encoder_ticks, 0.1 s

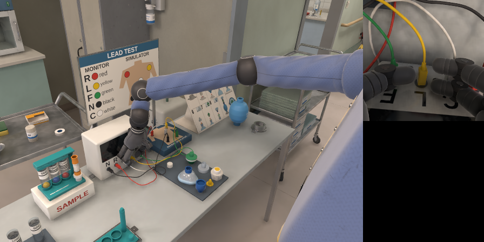R joints 74 16 -91 72 -71 -25 46, 917 9 53, 25 1 -97, -11 99 -2, 20, tips 0 -22 158, 15 20 160, -15 21 160. Torso joints 810. Base. Camera 31 584 862, 61 -61 -50, -69 -72 2
2888,2226,1018,2866,1243,1768,2567,20,0,-22,158,15,20,160,-15,21,160,810,0,0,2048

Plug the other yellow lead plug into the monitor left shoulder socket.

2891,2231,1020,2877,1236,1767,2574,20,0,-22,159,15,20,160,-15,21,160,811,0,0,2048
